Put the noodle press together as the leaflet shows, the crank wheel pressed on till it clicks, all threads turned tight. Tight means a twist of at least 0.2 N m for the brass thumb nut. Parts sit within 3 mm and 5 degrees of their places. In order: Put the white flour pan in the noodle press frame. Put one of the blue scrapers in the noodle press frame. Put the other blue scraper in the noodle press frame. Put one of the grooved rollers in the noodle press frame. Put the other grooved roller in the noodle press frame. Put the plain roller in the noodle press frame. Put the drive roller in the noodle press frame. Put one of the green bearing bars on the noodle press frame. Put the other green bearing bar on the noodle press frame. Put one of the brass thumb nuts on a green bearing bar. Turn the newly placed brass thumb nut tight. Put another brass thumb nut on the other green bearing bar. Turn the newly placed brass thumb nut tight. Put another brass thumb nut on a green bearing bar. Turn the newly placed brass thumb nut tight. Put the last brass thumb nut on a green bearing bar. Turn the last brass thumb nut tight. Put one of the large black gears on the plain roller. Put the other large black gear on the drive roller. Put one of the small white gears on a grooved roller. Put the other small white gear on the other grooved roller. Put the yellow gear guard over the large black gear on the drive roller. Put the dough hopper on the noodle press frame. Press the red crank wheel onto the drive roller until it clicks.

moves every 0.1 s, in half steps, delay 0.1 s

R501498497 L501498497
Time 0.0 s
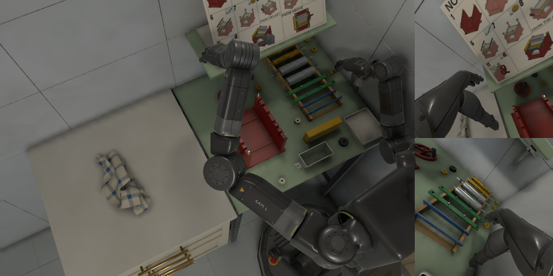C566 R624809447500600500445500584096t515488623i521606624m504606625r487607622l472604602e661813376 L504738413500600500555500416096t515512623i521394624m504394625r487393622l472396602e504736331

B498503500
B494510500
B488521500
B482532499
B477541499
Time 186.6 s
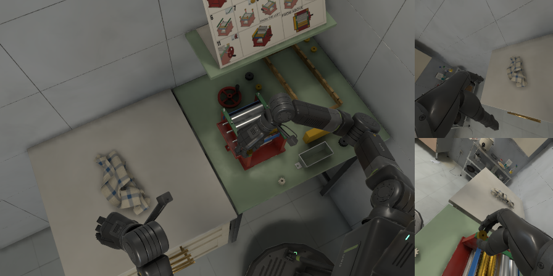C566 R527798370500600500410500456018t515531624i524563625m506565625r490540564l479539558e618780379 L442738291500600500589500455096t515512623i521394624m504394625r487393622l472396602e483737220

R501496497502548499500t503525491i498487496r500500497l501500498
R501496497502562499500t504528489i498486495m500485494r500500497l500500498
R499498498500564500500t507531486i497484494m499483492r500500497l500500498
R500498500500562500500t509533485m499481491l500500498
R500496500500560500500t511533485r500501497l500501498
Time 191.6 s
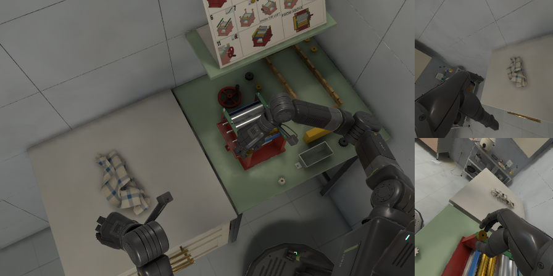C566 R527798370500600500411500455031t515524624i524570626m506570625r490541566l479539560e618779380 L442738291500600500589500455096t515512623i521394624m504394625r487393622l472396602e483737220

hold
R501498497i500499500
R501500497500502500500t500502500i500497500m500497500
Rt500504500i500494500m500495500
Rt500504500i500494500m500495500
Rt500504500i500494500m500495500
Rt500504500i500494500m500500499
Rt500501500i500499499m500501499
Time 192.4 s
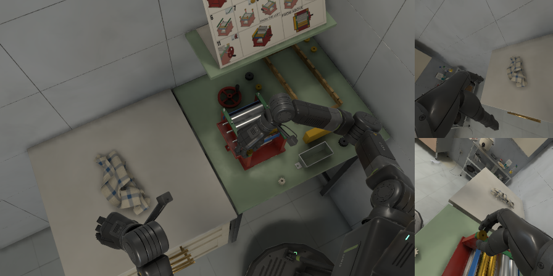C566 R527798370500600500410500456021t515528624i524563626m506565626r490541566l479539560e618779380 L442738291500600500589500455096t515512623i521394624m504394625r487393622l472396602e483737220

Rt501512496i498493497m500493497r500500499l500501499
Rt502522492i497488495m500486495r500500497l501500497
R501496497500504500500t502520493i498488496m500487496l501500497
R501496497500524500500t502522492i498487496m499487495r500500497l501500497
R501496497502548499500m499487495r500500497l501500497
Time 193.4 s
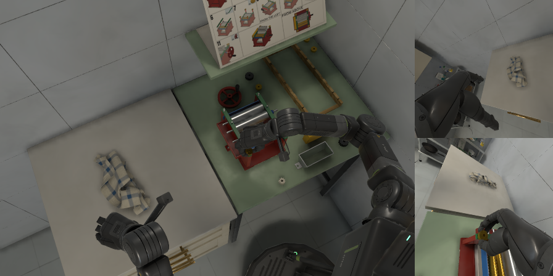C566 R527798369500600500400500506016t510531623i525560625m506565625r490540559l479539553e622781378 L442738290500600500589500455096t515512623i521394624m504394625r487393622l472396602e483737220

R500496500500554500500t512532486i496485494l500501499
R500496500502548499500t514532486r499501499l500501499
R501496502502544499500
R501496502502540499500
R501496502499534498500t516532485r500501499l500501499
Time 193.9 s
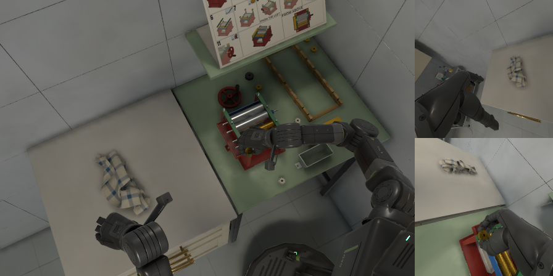C566 R527798369499600500411499545015t508532623i525559625m505565625r490542557l479541551e618784376 L442738290500600500589500455096t515512623i521394624m504394625r487393622l472396602e483737220

R501496502499522498500
Rt519533485i495486494r500501499
R503496503
R503496503502502499500
Rt510533484i497483493m500477490
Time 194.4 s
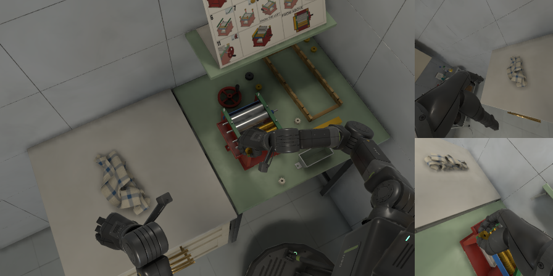C566 R526798368499600500417500555002t525543620i523556624m504564625r490543556l478542551e614786375 L442738290500600500589500455096t515512623i521394624m504394625r487393622l472396602e483737220

Rt497519491i497484493m501476489
Rt493513494i498484494m502483493
Rt493510496i498487495m504487494r500500501l500500501
Rt492493502i501501499m504497497r500498503
Rt489474507i501514501m501512500r500497506l501498505
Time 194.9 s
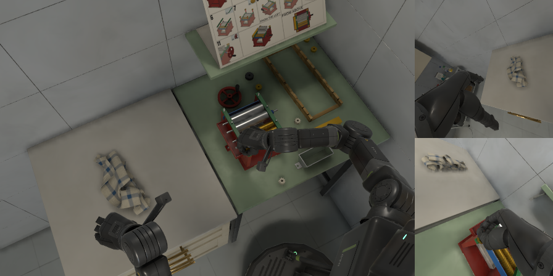C566 R525798370499600500417499556000t528551617i523556624m504560625r490542557l478542551e614786375 L442738290500600500589500455096t515512623i521394624m504394625r487393622l472396602e483737220

Rt488467507i502519501m501516500r500498508l501497507
Rt486461508i500517501m502516501l501498506
Rt484461505i499508500m501507501
Rt491481500i499502500r500500502l500500502
Rt499500500m500499500
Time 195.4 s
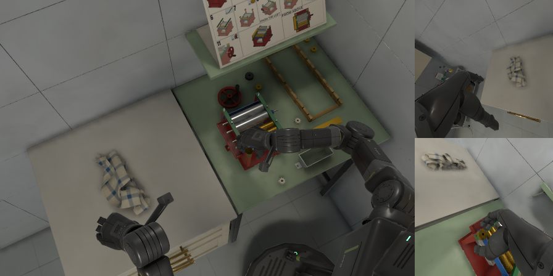C566 R527798370500600500417500556050t513511624i524576625m506576625r490540565l479539558e615786375 L443738290500600500589500455096t515512623i521394624m504394625r487393622l472396602e483737220

R497494497t503508500
R500484496t503508500
R502478495t502505500
R503476497
R502482499
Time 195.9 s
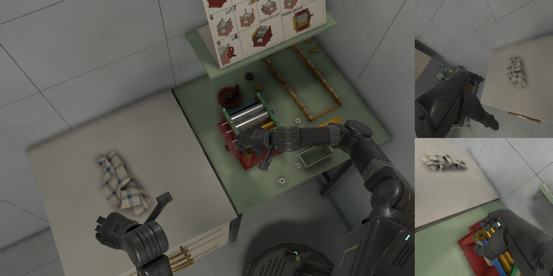C566 R527795369500600500417500556043t515518624i523575625m506576625r490540566l478539559e613785376 L442738291500600500589500455096t515512623i521394624m504394625r487393622l472396602e483737220

R500488500
hold
hold
hold
hold
R503498497500482500500t500504500i500496500m500495500
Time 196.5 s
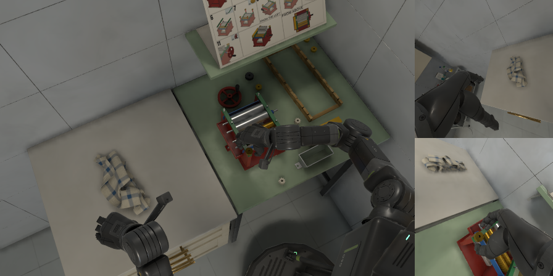C566 R526794370500600500417500556042t515518624i523575625m506576625r490540566l478539559e612785376 L442738291500600500589500455096t515512623i521394624m504394625r487393622l472396602e483737220

R503498497500464500500
R502498499500450500500t500501500i500499500m500499500
R502498499500448500500t500510498i500496499m500496498r500500499l500500499
R502500499498446501500t500501500i500499500m500499500r500501500l501500500
R501500497499446503500t500506499i500497500m500496499r500500499
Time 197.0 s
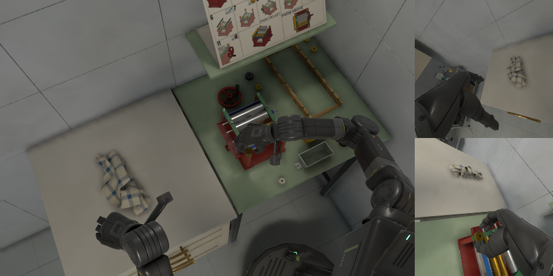C566 R527794370501600500403501525030t515525623i523571625m506570624r490540566l478539559e617782378 L442738291500600500589500455096t515512623i521394624m504394625r487393622l472396602e483737220

R501500497499446503500t501514497i499492499m500492498r500500497l501501498
R501498497501446502500t500497501i500500501m500501501r500500501l500500501
R502498499500446500500i500503501r500500501l500500501
R501498497500446500500
R503500497500450500500m500502500
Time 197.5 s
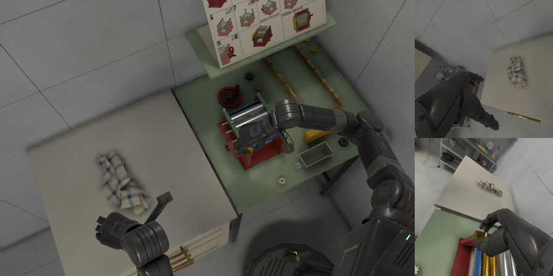C566 R527794370500600499402500479030t515525624i523570626m506570625r490540566l479539560e620779380 L442738291500600500589500455096t515512623i521394624m504394625r487393622l472396602e483737220

R503498497500458500500t500499500
R501498497500472500500
R501498497
hold
hold
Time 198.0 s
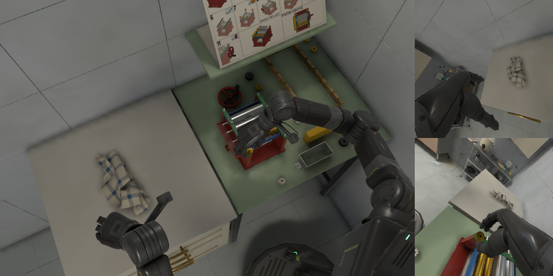C566 R527795370500600499411500455033t515523624i523571626m506571625r490540566l479539560e617778380 L442738291500600500589500455096t515512623i521394624m504394625r487393622l472396602e483737220

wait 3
R501504497t500501500i500499500m500499500
R501510497
R501514497503502501500
R502512499
R502506499
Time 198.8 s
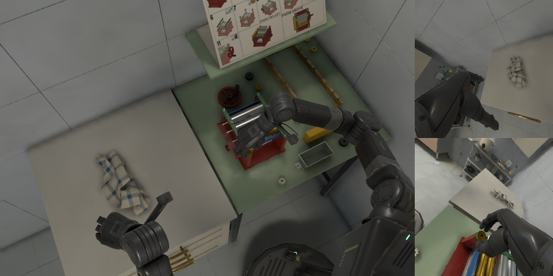C566 R527797370500600500410500456031t515524624i523570626m506570625r490540566l479539560e618779380 L442738291500600500589500455096t515512623i521394624m504394625r487393622l472396602e483737220

R499502498500500500500
hold
hold
hold
hold
hold
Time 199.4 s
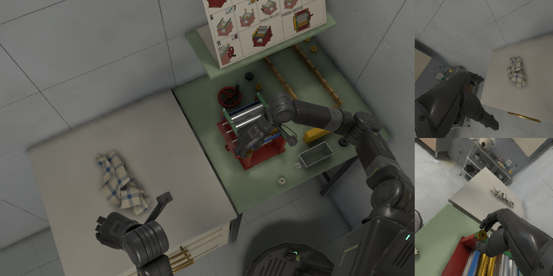C566 R527798370500600500410500456031t515524624i523570626m506570625r490540566l479539560e618779380 L442738291500600500589500455096t515512623i521394624m504394625r487393622l472396602e483737220

R503496497
Rt500503500i500496500m500498500
Rt500505500i500494500m500495500
R503498497t500505500i500494500
Rt500505500i500493500m500495500
Rt500504500i500498499m500501500
Rt500506498i500495498m500497499
Rt502520493i499488496m499490496r500500498l500500498
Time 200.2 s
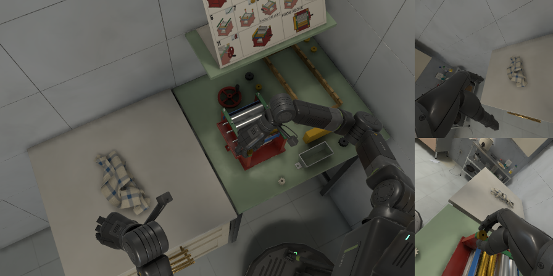C566 R527798370500600500410500456022t515529625i524565626m506566626r490540566l479539560e619779380 L442738291500600500589500455096t515512623i521394624m504394625r487393622l472396602e483737220

Rt503531487i497482494m499483493r500500497
R501496497500502500500t504533485i497480493m499483492r500500497l501500497
R501496497500524500500t503530487i497481493m500484493r500500497
R501496497500548500500t501525491i497485495m500487495r500500497l501501497e516508496
R500496500500562500500r500500497
R500496500500562500500t503528488i497485494m500484493r500500497l500500498
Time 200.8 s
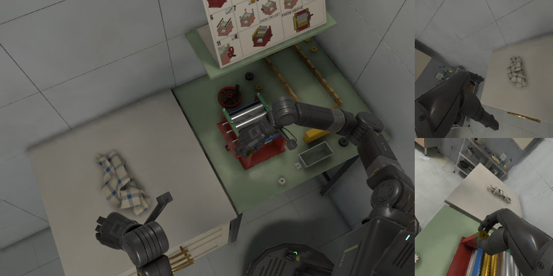C566 R527798369500600500403500475016t514532624i524561625m506565625r490540561l479540555e621780379 L442738290500600500589500455096t515512623i521394624m504394625r487393622l472396602e483737220

R501496502500560500500t506531486i497484494m500482492r500501497l500500498
R501496502502558499500t508533485m499481491l500500498
R502496504502552499500t510533485r500501498l500501498
R502496506502548499500t513533485m497479490
R501496508500542500500
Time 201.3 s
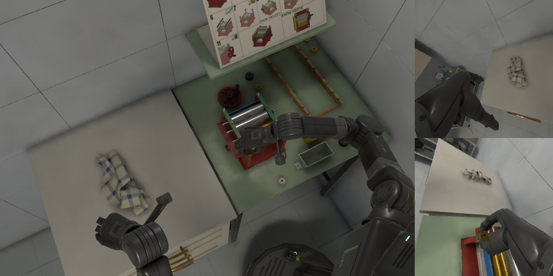C566 R527798368500600499402500521015t507533623i523558624m508567625r490541557l479540552e620783378 L442738290500600500589500455096t515512623i521394624m504394625r487393622l472396602e483737220

R501496508502536499500t516533485i498489495r499501499l500501499
R504496509502524499500
Rt518534484m498477489r500501499
hold
Rt519534484r500501499
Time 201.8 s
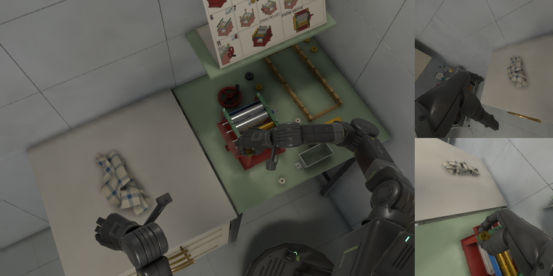C566 R526798368500600499408500539014t507533623i523556624m509567625r490542556l478541551e618784377 L442738290500600500589500455096t515512623i521394624m504394625r487393622l472396602e483737220

hold
Rt520534484m494476489
hold
Rt511518494i499495498m497487495
Rt499500500i501500500m502499500
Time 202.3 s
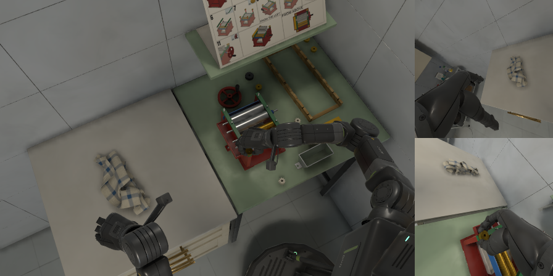C566 R527798368500600499408500539015t509532623i524557624m508567626r490543556l478541551e618784377 L442738290500600500589500455096t515512623i521394624m504394625r487393622l472396602e483737220

Rt499499500i500501500m502500500
Rt500499500i499502500m501501500
Rt500499499m501501499
Rt500498499i499502499m501502499
Rt503492500i500508500m499506499r500499504l500499503
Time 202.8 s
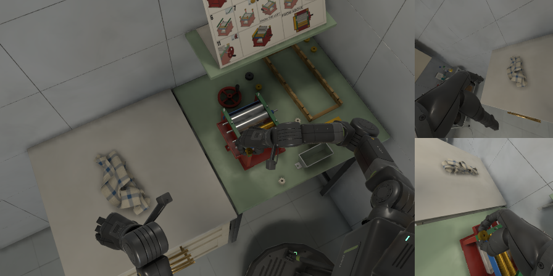C566 R527798369500600499408500540020t508530623i524561625m512570626r490543556l478541551e618784377 L442738290500600500589500455096t515512623i521394624m504394625r487393622l472396602e483737220

Rt505494501i499510500m497504500r500499503
Rt505496501i499510500m496501500r500498507l501498506
Rt504499501i499504501m496497500r500499504
Ri500500501m498496500l500500503
Rm499497500r500500502l500500502
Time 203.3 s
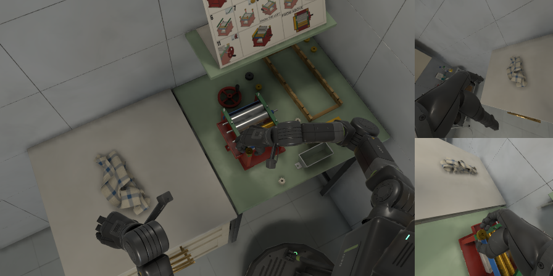C566 R527798370500600500409500540034t514523624i523572625m507572625r490541562l479539557e618784377 L442738291500600500589500455096t515512623i521394624m504394625r487393622l472396602e483737220

Ri500498500r500499503
Rr500500502
Rr500500502l501500501
R501496497
R501484497l500500501
R501472497
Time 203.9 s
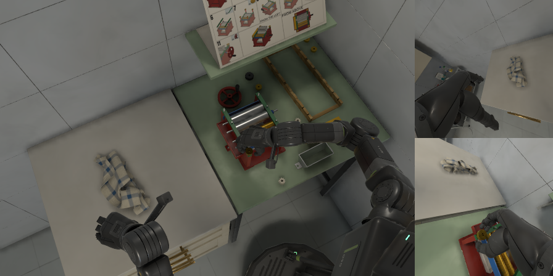C566 R527798370500600500408500540032t514523624i523570625m507570625r490540566l479539559e618784377 L442738291500600500589500455096t515512623i521394624m504394625r487393622l472396602e483737220

R501466497
R501468497
R501478497
hold
hold
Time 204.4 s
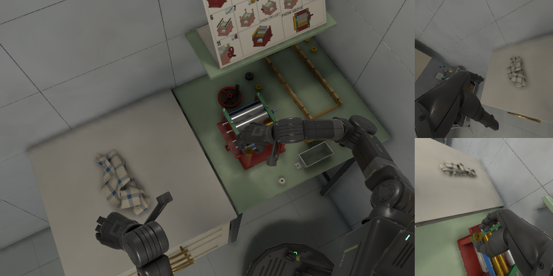C566 R527792370500600500408500540032t514523624i523570625m507570625r490540566l478539560e615782378 L442738291500600500589500455096t515512623i521394624m504394625r487393622l472396602e483737220

hold
Re504490505
Re512464519
R501496497e521442530
Re522434532
R501496497e520436526
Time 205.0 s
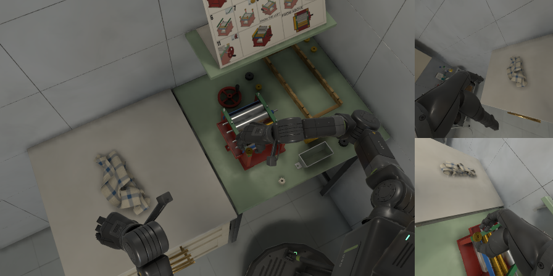C566 R527791370500600500408500540032t514523624i523570625m507570625r490540566l478539560e617776381 L442738291500600500589500455096t515512623i521394624m504394625r487393622l472396602e483737220

Re518440523
Re512442519
Re511446517
Re509460511
hold
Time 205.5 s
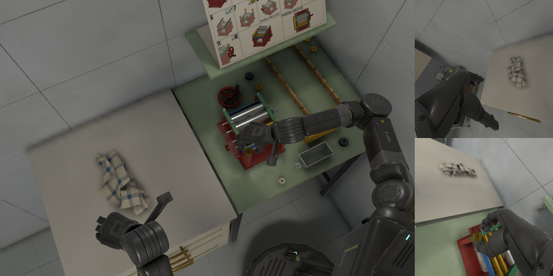C566 R527791370500600500409500540032t514523624i523570625m507570625r490540566l478539560e622759387 L442738291500600500589500455096t515512623i521394624m504394625r487393622l472396602e483737220

hold
R501498497
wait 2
R507492523502504504500i500501500m500501500
R516486554504508509500
R524480589507514512500t501500500
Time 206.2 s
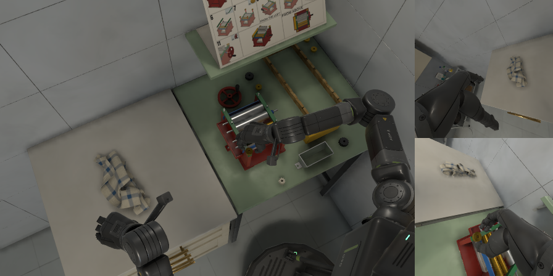C566 R527791371499600500409500541032t514523624i523570625m507570625r490540566l478539560e623758388 L442738291500600500589500455096t515512623i521394624m504394625r487393622l472396602e483737220

R529480611508516514500
R531484626508518514500
R533492631507518512500
R533506629506518508500
R531518626504516505500
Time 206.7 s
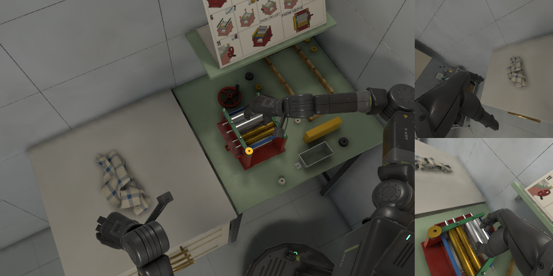C566 R533788399489599506416488552033t515523624i523571625m507571625r490540566l478539560e638749386 L442738291500600500589500455096t515512623i521394624m504394625r487393622l472396602e483737220

R528528618503516501500
R526536613499516498500
R520542604499514498500
R516550600498514496500
R510562598496516495500
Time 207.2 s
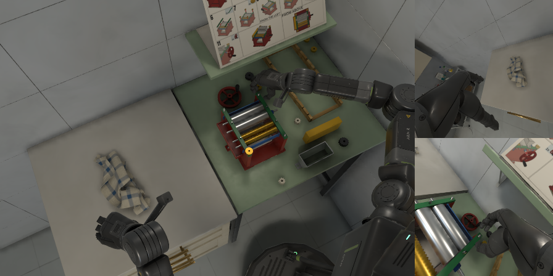C566 R540796429489599508423487563033t515523624i523571625m507571625r490540566l478539560e639749386 L442738291500600500589500455096t515512623i521394624m504394625r487393622l472396602e483737220

R509576600495516493500e438546507
R506590593492516490500
R504594576492514490500
R500586548492510490500
R499566524495506493500
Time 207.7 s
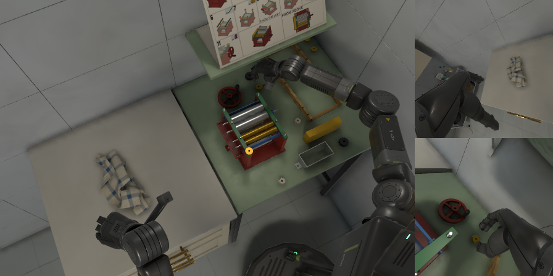C566 R542815452496600502432496573033t515523624i523571625m507571625r490540566l478539560e624760387 L442738291500600500589500455096t515512623i521394624m504394625r487393622l472396602e483737220

R499534507498504496500
R500510500
hold
hold
hold
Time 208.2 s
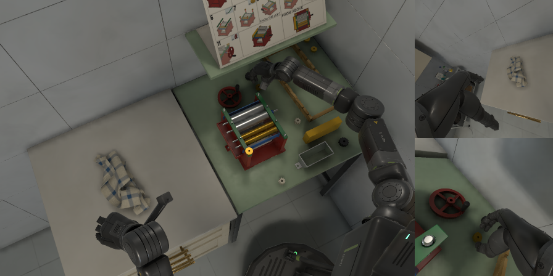C566 R543825456500600500434500575033t515523624i523571625m507571625r490540566l478539560e617765386 L442738291500600500589500455096t515512623i521394624m504394625r487393622l472396602e483737220

hold
hold
hold
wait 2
R500506496499500498500
R502516495
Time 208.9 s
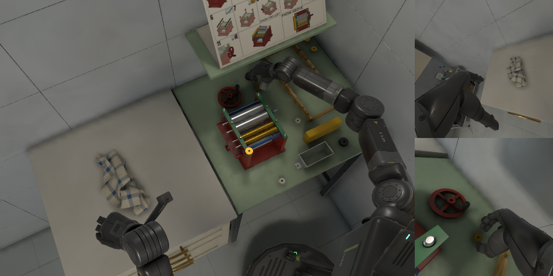C566 R542825456500600500434500575033t515523624i523571625m507571625r490540566l478539560e617765386 L442738291500600500589500455096t515512623i521394624m504394625r487393622l472396602e483737220

R502524495
R503522497
R501514497
hold
hold
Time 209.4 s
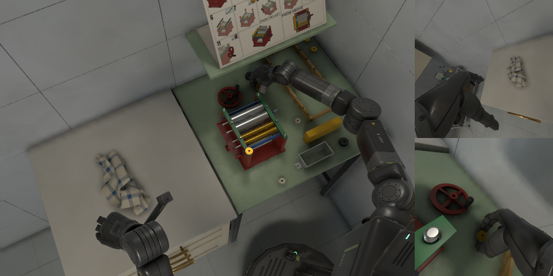C566 R543830456500600500434501575033t515523624i523571625m507571625r490540566l478539560e615767385 L442738291500600500589500455096t515512623i521394624m504394625r487393622l472396602e483737220

hold
Rt500505500i500495500m500495500
hold
Ri500495500m500495500
Ri500498500m500499500
Rt501513497i499493498m499494498r500500499l501500499
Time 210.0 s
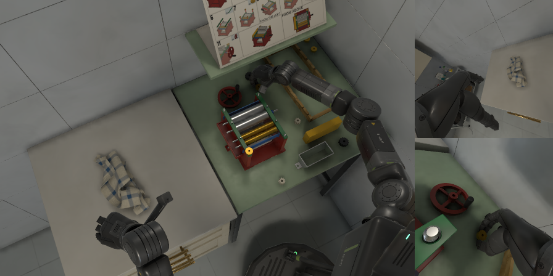C566 R543830456500600500434501575023t515527624i523566625m507566625r490540566l478539560e615767385 L442738291500600500589500455096t515512623i521394624m504394625r487393622l472396602e483737220

Rt502527491i498487496m499488495r500500497l501500497
Rt502525491m499488495
Rt503525490i499487496m499487495r500500497l501500497
R501490497t502523491i499488496m500488495r500500497l501500498
R501482497t502520492r500500497l500500498
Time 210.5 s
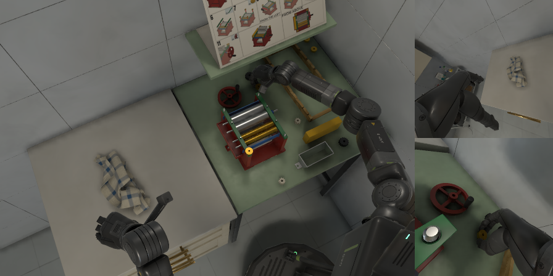C566 R543830456500600500434501575018t515532624i524564625m506565625r490540562l479539556e615767385 L442738291500600500589500455096t515512623i521394624m504394625r487393622l472396602e483737220

R501478497t502518494i498490497m500489496r500500497l500500498
R501484497t501515495i498492497m499491496r500500497l500500498
Ri499493498m499492497l500501498
Rt501514496r500501498l500501498
hold
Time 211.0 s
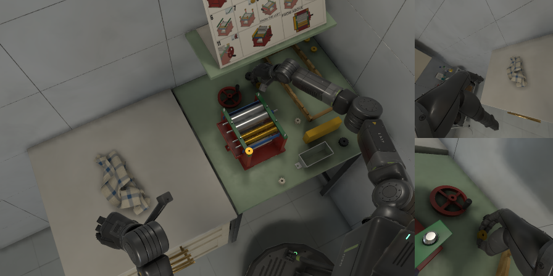C566 R543827456500600500434501575019t515531624i524564625m506565625r490540558l479540553e616766386 L442738291500600500589500455096t515512623i521394624m504394625r487393622l472396602e483737220

Rl500501499
Rr499501499l500501499
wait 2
R508470484502496504500i499494498m500493497r500501499
R516444465504492505500
R528416438506488508500t502515495i499493498m500492497r500502499
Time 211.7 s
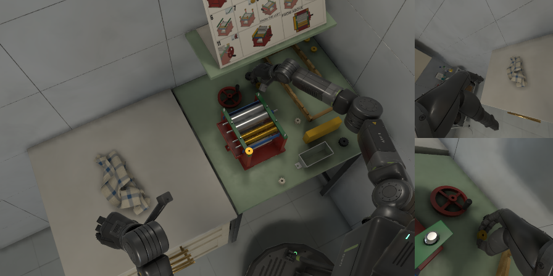C566 R543826455500600500433500575019t515530624i524564625m506565625r490542557l478541551e617765386 L442738291500600500589500455096t515512623i521394624m504394625r487393622l472396602e483737220

R535408414506484510500t502518494i498492498m500491497
R537402398505480513500t503521493i498490497m500490496
R528402395505478511500t503523491i498488496m499488495
R495404411502480504500t503524491i499487496m499486495
R460416435500482494500
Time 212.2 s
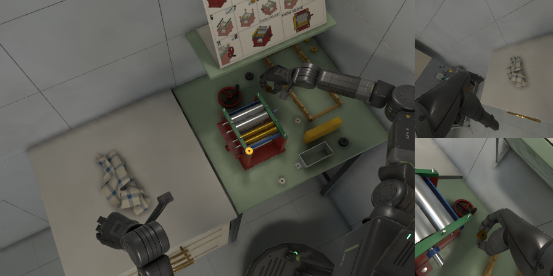C566 R550805436491599505424490564018t515531624i523563625m506565625r490543556l478541551e643747385 L442738291500600500589500455096t515512623i521394624m504394625r487393622l472396602e483737220

R435448469496484486500t502523492i498488496m500487495
R436480492494488481500t502522493i498490497m500488495e416558518
R457498501494494485500t502519494i498491498m500490496
R482496499t502517495i499493498m500491497
Rt501509498i499496499m500495498l500501499
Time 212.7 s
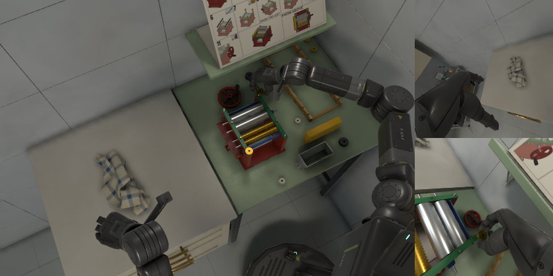C566 R538795428501600501417500555018t515530624i524563625m507564625r490543556l478541551e631753387 L442738291500600500589500455096t515512623i521394624m504394625r487393622l472396602e483737220

Rt501507498i499497499m500496498
Rt501506498i499498499
Ri500498499r500499501l501499501
Rt501509498i500497499
Rt502513497i499495499m499494498
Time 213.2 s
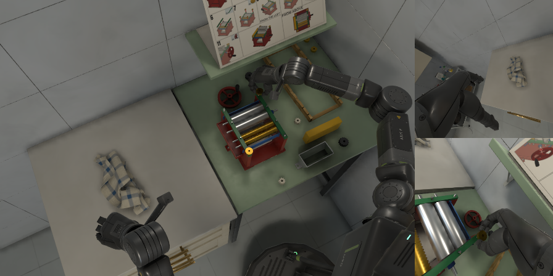C566 R538794428501600502417500555020t515529624i524563625m507564625r490543556l478542551e632753387 L442738291500600500589500455096t515512623i521394624m504394625r487393622l472396602e483737220

Rt502518495i499492498m499491497
Rt502517495
Rt502515496r500501499l500501500
Rt501514496i499493498m500492497
Rt501512497i499495498m500493497
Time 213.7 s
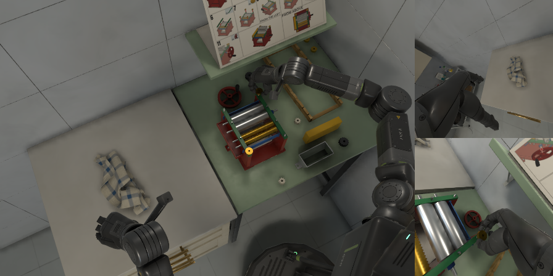C566 R538794428501600502417500555018t515530624i524563625m506564625r490543557l478541551e632753387 L442738291500600500589500455096t515512623i521394624m504394625r487393622l472396602e483737220

R501498497499500503500t501511497m500494498
R502498499500500504500t501510497i499496499
R504502498
R503508497t501511497
R500512496
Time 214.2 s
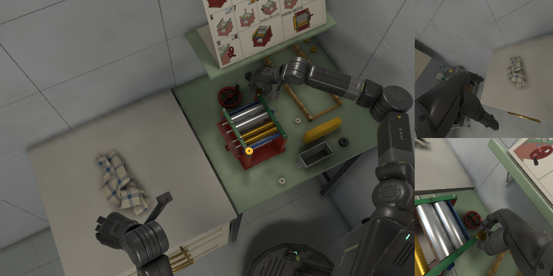C566 R538795428499600501417498556019t515530624i524563625m507564625r490543556l478542551e633753387 L442738291500600500589500455096t515512623i521394624m504394625r487393622l472396602e483737220

R500510496
R501506497
hold
hold
R501502497t501513497i499494498m500493497
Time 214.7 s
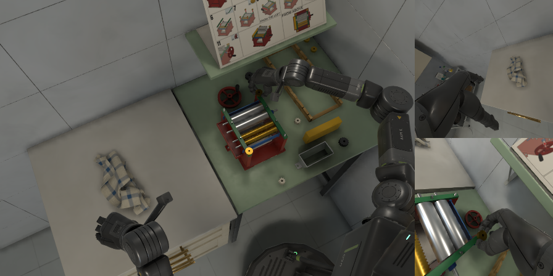C566 R538797428499600502417498555019t515530624i524563625m507564625r490543556l478542551e633753387 L442738290500600500589500455096t515512623i521394624m504394625r487393622l472396602e483737220

Rt501514496m499492497
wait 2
R501500497500512500500t501515496i499493498m500492497
R501500497500524500500t501516496
R501502497500542500500
R501502497500554500500
